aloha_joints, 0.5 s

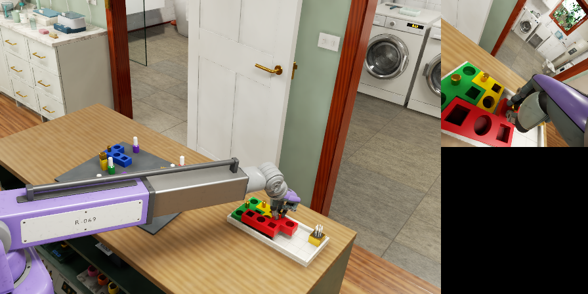R joints 9 82 249 11 -49 -20, 865 -89 79, -4 -1 -100, 99 11 -4, 6, tips 14 33 121, 24 52 120, 7 56 122, -8 29 64, -17 31 56. Torso joints 702. Base. Camera 9 -794 982, 55 66 -52, 78 -62 5
[0.160, 1.438, 0.249, 0.195, -0.860, -0.353, 0.07, 0.014, 0.033, 0.121, 0.024, 0.052, 0.120, 0.007, 0.056, 0.122, -0.008, 0.029, 0.064, -0.017, 0.031, 0.056, 0.702, 0.000, 0.000, 0.000]

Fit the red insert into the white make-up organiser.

[0.158, 1.429, 0.250, 0.192, -0.852, -0.346, 0.00, 0.017, 0.051, 0.114, 0.022, 0.046, 0.119, 0.006, 0.046, 0.117, -0.008, 0.029, 0.063, -0.016, 0.031, 0.058, 0.702, 0.000, 0.000, 0.000]
